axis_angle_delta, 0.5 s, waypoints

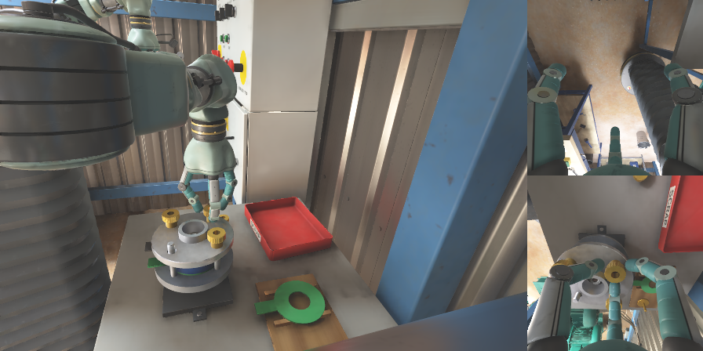R 415 -338 157, 0 0 -100, 71 -71 0, 36, tips 0 -26 146, 22 13 146, -23 12 146. L 438 221 329, 0 0 -100, 21 -98 0, 142, tips 0 82 147, 71 -41 147, -71 -41 147. Base. Camera 235 -782 462, 51 74 -43, 84 -54 5

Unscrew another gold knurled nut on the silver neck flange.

right position: 0.1 0.0 0.0; rotation: 0.00 0.00 -1.00 79.0; gripper: 3.8; thumb: 0.0 -0.1 0.0; index: 0.1 0.1 0.0; middle: 0.0 0.0 0.0
left position: 0.0 0.0 0.0; rotation: -0.91 -0.33 -0.27 0.2
base: 0.0 -0.1 0.0
